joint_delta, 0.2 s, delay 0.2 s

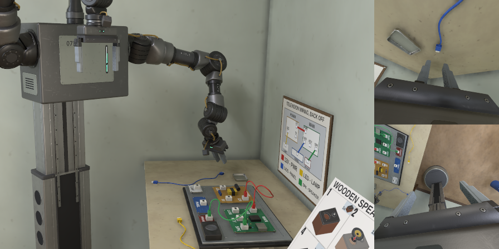R joints 151 14 -118 124 -46 42 -158, 372 -101 545, 0 0 -100, 0 -100 0, 110. L joints 60 77 -124 105 -48 -48 -146, 209 648 74, -5 54 -84, -100 -8 0, 30. Torso joints 924. Base. Camera 1452 -747 640, -71 67 -21, 68 73 2

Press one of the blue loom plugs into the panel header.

R501500501502500500502500 L429360499422353421719500 B500500500
